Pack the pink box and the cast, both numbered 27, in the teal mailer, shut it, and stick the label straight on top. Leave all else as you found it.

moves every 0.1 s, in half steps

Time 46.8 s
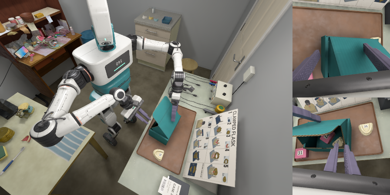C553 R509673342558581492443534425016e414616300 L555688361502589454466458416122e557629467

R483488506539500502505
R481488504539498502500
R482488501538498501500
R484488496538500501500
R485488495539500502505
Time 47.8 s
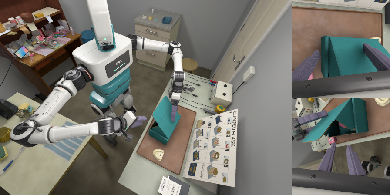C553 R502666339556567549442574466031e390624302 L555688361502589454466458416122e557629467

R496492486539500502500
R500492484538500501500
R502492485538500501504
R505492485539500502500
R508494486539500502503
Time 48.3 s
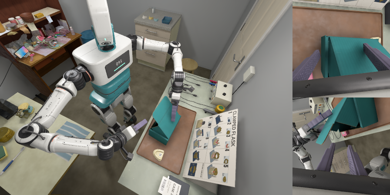C553 R503664335555546570441580494038e391628302 L555688361502589454466458416122e557629467

R511494487538500501500
R513494487538500501500
R518494491539500502500
R520494495539500502500
R522494498538500501500
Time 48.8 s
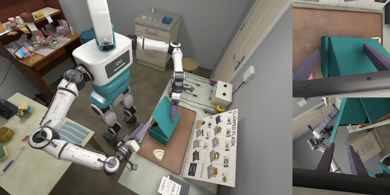C553 R507662332555518582440576523038e400635301 L555688361502589454466458416122e557629467

R524494502536500502503
R529496513532500502500e538522501
R530498522524500502500
R519498516514500501500
hold
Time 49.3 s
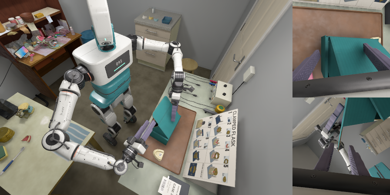C553 R513661336554500584439569539041e408641301 L555688361502589454466458416122e557629467

hold
hold
hold
R515498521501500502500
R530496542503502505500
R534496548
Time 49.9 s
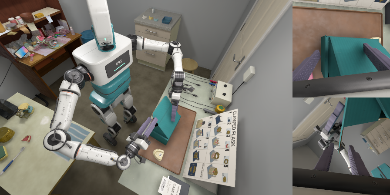C553 R517660342555500584438567541041e409641302 L555688361502589454466458416122e557629467

R526498538
R515500521
R505502509
hold
R499500498500500500460
hold
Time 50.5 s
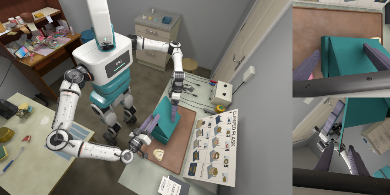C553 R520660346555500584438567541041e411642302 L555688361502589455466458416122e557629467

hold
hold
hold
hold
R500502500499500498500
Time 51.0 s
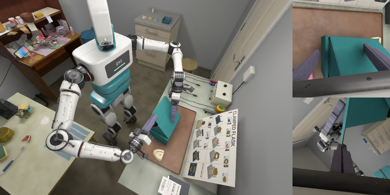C553 R520660346555500584438567541002e411642302 L555689361502589455466458416122e557629466

R497506502493500488500
R493512504484500474500
R491514505481500469500
R493514504480500470500
R493514504479500469500
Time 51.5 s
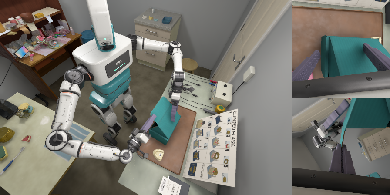C553 R518663347555500584453583530002e409644302 L555689361502589455466458416122e557629466

R495516503479500469500
R497516502480500468500
R497516502480500468500 L498504501
R498516501479500469500e499508503
R500516500479500469500e501506502
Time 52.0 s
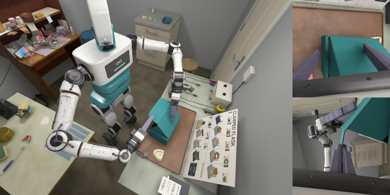C553 R516667348555500584480597513002e408648303 L554689361502589455466458416122e557629466

R500516500479500469500
R502516499478500467500
R503516498479500469500
R503516498479500469500
R503516498479502469500
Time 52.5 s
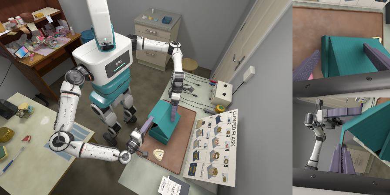C553 R516672348554500584509599494002e409651304 L555689361502589455466458416122e557629466

R505516497479502469500
R507516496479502469500
R508516498479502469500
R509514495479502469500
R509514495479502469500
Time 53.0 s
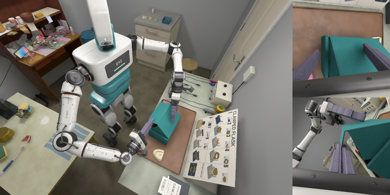C553 R517676347554500584537590476002e410656306 L555689361502589455466458416122e557629466

R510514494479502469500
R510512494479502469500
R512512493480502470500
R510508494482502474510e510502501
R504500500497502495500
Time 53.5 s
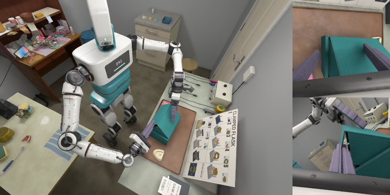C553 R519679346554500584560570461002e413659308 L555689361502589455466458416122e557629466

R498490504511502519526
R491488505519502531500
R491488505521500534518
R491488505521500534500
R491488501520500530500
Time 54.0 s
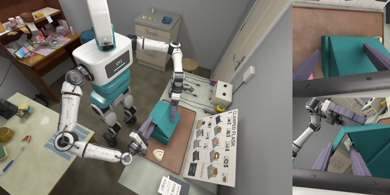C553 R518676347555500583540588473046e410655306 L554689361502589455466459416122e557629466

R478490476513500518500
R465496451502500508504
R467490445488502507500
R474480457475504513514
R486472473467506515500
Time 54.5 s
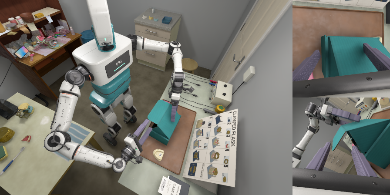C553 R511673337556511582527591470064e403648304 L554689361502589455466459416122e557629466

R496472486465506516515
R503472498467506515500
R508472505467508515514
R511474510465508516500
R514476515465506516515
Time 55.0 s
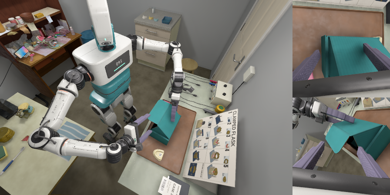C553 R512665336557544569511579440093e399635301 L554689361502590455466459416122e557629466

R517484520468506517500
R519492524468506517513
R520500525465506516500
R518508526465506516500e546458498 Le500500500
R517518525467508515500
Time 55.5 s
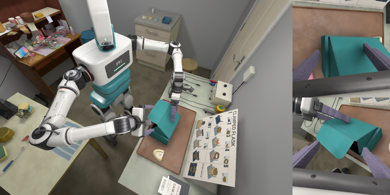C553 R517664343551572547496557418121e408624300 L554689361502590455466459416122e557629466

R515526521469508514500
R509538515473506514500
R506548510480504510500
R505550504
R504548500498500501500
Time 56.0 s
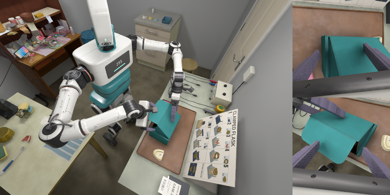C553 R520674347545585528487537408121e419620300 L554689361502590455466459416122e557629466

R508546493
R511542491
R515538491
R517532490
R519524486
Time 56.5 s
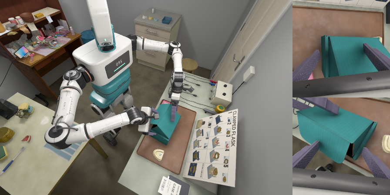C553 R523685345545584529488538408121e421625301 L554689361502590456466459416122e557629466

R519520486498502501500
R519516486
R516512488
R511506491
hold
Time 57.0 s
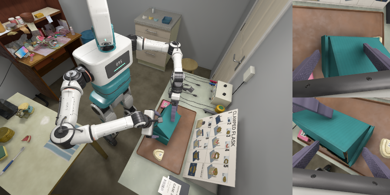C553 R527688342545585529488538408121e424627301 L554689361502590456466459416122e557629466

hold
hold
R498508501500498500500 L495504503500498500500
R495516503500496500500 L491508505500496500500
R493520504 L491510505
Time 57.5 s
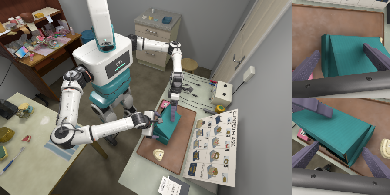C553 R526690342544584530489538408121e424628301 L554690362503589455467459415122e557629467

R493520504e497498499 L493510504
R493520504 L495510503
R489514502498500501500 L495510503
R468498494496498500500 L495510503
R447480483492496498500 L495512503
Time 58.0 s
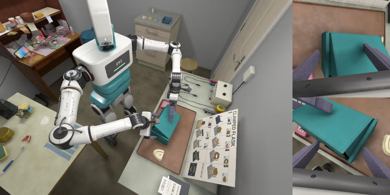C553 R522693343544585529490537407121e421628301 L552692362503589455468458415122e557630468

R444478469484490496500 L493516504
R453488454474484495500 L491522505
R467500445469480495500 L491524505
R477504444467478496497 L493522504
R484508442467480496500 L495524503
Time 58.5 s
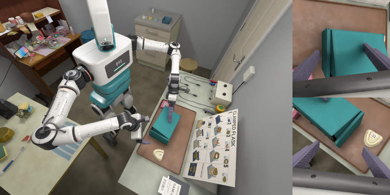C553 R511691331545588515506514401121e408625300 L551695363503589454468458415122e557632469

R488508442468480494500 L497524502
R490510441468480494484 L498520501
R493510441469480495473 L500518500
R496510439469480495500e483496499 L500518500
R498510438466480495486e482494501 L500516500
